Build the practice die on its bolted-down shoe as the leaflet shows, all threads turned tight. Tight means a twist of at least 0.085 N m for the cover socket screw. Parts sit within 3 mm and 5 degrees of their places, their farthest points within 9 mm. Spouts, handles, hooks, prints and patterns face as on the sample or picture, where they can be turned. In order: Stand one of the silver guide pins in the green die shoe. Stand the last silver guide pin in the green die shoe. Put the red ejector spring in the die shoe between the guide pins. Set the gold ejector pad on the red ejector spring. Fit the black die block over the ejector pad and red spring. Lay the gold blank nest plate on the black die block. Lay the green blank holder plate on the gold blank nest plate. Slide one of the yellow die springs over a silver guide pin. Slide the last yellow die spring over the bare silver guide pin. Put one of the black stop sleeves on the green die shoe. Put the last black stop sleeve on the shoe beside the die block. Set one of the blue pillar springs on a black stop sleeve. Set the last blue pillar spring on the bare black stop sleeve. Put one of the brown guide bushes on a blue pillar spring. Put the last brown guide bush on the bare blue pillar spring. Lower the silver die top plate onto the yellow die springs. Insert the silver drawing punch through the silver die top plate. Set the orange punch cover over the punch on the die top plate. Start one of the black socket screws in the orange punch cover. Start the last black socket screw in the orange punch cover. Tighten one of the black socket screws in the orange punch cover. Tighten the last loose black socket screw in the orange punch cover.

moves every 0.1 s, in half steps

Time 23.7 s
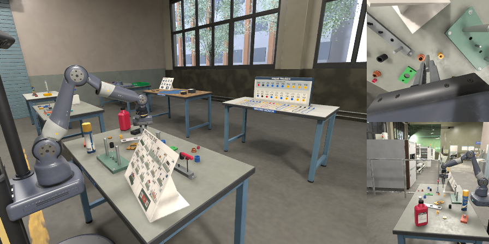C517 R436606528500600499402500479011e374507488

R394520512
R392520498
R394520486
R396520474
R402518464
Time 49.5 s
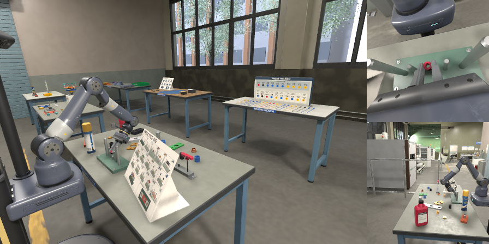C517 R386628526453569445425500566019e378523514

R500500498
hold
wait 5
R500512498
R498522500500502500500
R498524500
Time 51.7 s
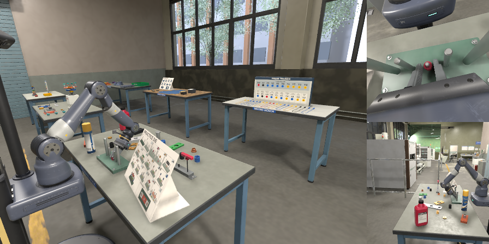C517 R386638526452570446425500566029e381528518

hold
R498494500
R498474498
R500450500
R504424508504496498500
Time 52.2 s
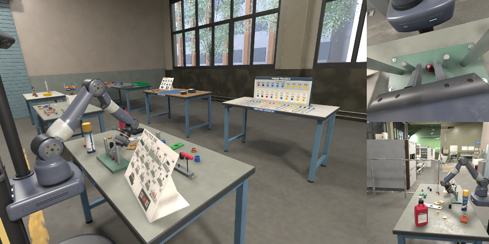C517 R386630526453570446425500566029e380525516

R510410520506492498500
R520424544512486498500
R530450570520478496500
R534480586524474494500
R534504590524474494500
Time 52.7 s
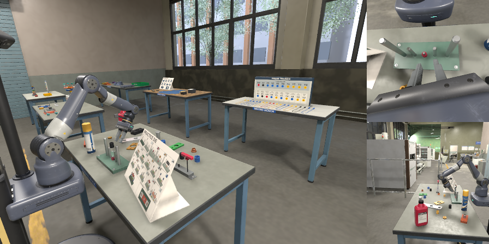C517 R393617543465580451414494551029e373520514

R524518588524474494500
R510522584526472492500
R490522578528472492500
R472522574526472494500
R462522572526474494500
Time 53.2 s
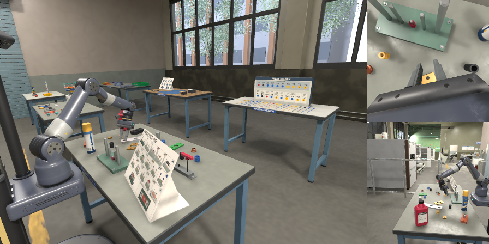C517 R392623566482592464404490525029e369524522

R456522572526474492500
R456518570526474492500
R454518572526472494500
R454520570526472494500
R454520570526472494500
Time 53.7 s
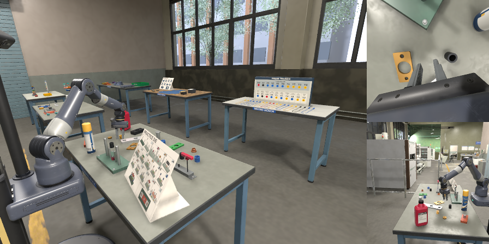C517 R380629586495599484400495497029e360525527

R460516564524476494500
R466512554522480496500
R474508540516484496500
R482506528512490498500
R490504516508494500500
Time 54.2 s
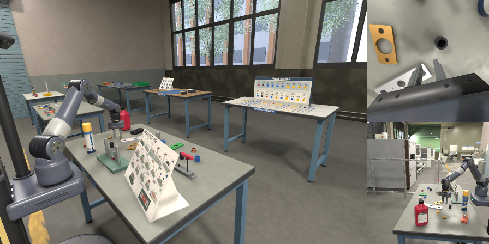C517 R373632598500600499402500481029e354526530

R494500506
hold
hold
hold
B500503500
B501514500
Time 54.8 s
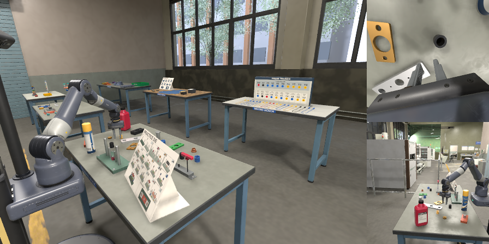C517 R372632600500600500402500481029e354527531

B502529501
R496502502500500498500 B502543502
B503553502
B503556502
B503556502
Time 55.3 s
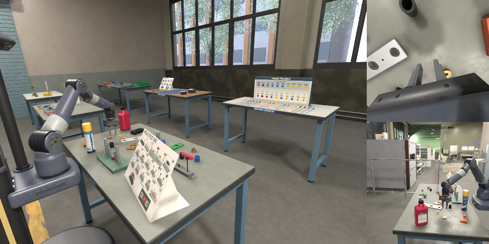C517 R354632621500600500402500480029e339526549

B503552502
B502545502
B502532501
B501517500
hold
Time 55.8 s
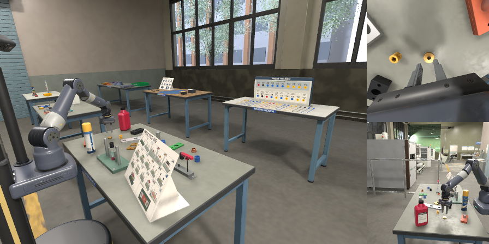C517 R343632635501600499402500480029e325526566

R502496496
hold
hold
hold
hold
hold
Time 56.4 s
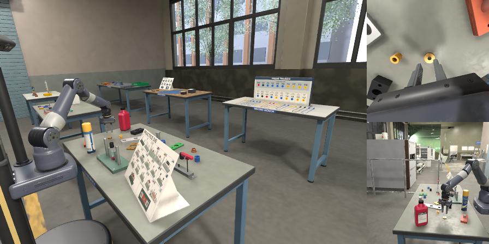C517 R343632634500600500402500480029e325526565

R498508498500500500518
R498520500
R498522500
R500514500
R498508498
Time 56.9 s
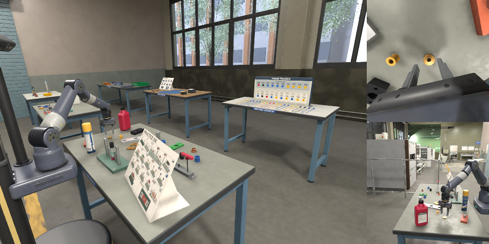C517 R343636635500600499402500480047e326529567

R500504498
hold
hold
hold
R496512498500498500500
R494528496
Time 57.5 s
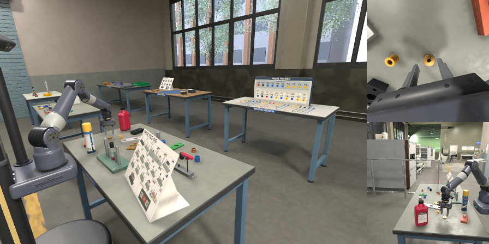C517 R342638635500600499402500479047e326529568

R496534496
R498526496
R498518498
R500510498
hold
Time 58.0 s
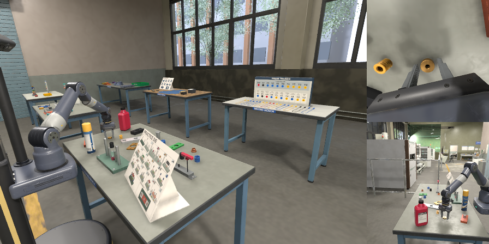C517 R342645635500600499402500479047e326532570

hold
R500498498502500500477
hold
hold
hold
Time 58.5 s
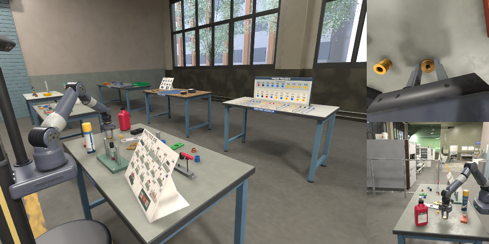C517 R342645634500600500402500479033e326532570

hold
hold
R500494498
R500474498
R500450498
R500428496
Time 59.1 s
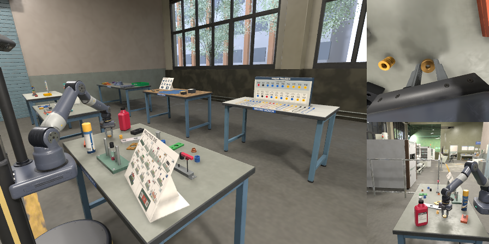C517 R342640635500600500402500479033e325530568

R504416490500498500500
R522420468500494500500
R540432444500492502500
R552458426500490502500
R560484416500488500500
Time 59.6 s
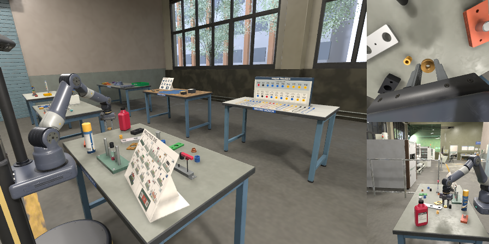C517 R349622624499600501404500473033e327517555

R564496412498486498500
R564496410498486498500
R562494412500488500500
R564494412500488500500
R564496410500486500500
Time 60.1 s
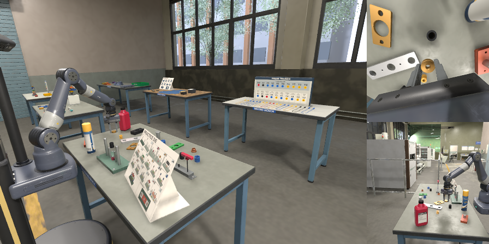C517 R366621600500600500408500461033e333510542

R562496410500486500500
R558496408498486498500
R554496408498486498500
R546494404500486500500
R538494400500488500500
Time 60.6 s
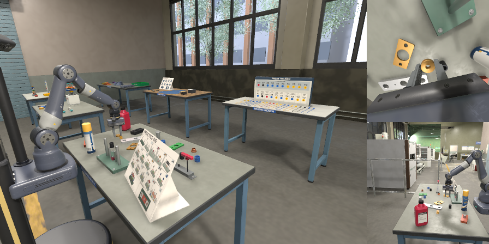C517 R381620575499600500414500449033e337505529

R532496396498486498500
R524496396498486498500
R516496394500488500500
R510496392500488500500
R506498392498486500500
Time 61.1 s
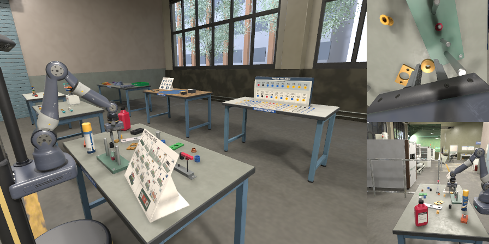C517 R387619547500600501421500439033e335501515

R502504398498488500500
R500524416498490500500
R500540440498492500500
R500544466
R500536486
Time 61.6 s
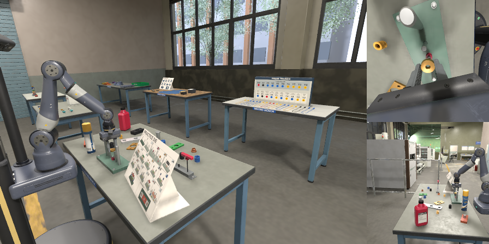C517 R387626527499600500426499433033e337501509

R500524496
R500512498
hold
hold
hold
R496510500
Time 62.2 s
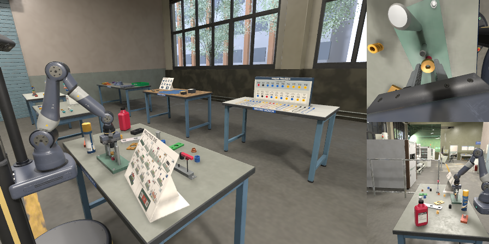C517 R387630526499600500426499433033e340502510

R494522500502500498500
R496522500
R498516498
R500512498
R500510500
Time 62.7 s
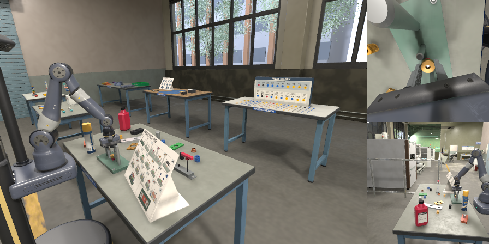C517 R386635526500600500426500433033e344504512

R500506500
hold
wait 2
R500498500500502500510
hold
R500500500500500500500
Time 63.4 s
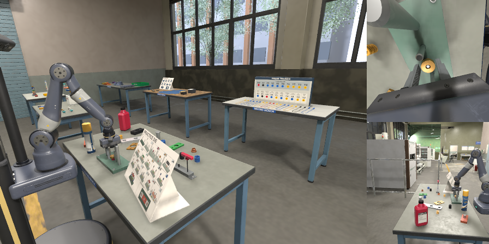C517 R386635527500600500426500433043e344504512

hold
R500494498
R500474498
R500452502500498500500
R498428516500494498500
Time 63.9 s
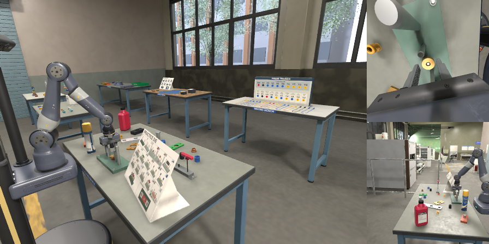C517 R386630527500600500426500433043e340502510

R500414534500488498531
R502430560500478496500
R504454586500470496500
R506484598500466494500
R506504600500464494500
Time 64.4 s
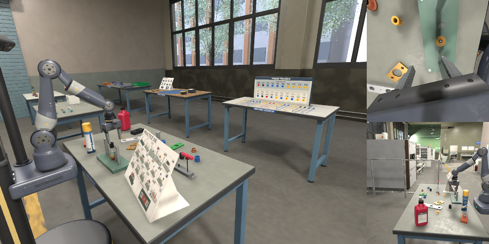C517 R387615545504600500442503418074e331500512

R506512602500462494500
R506514602502464494500
R504514600502464492500
R504514600502464492500
R506512602502464494500
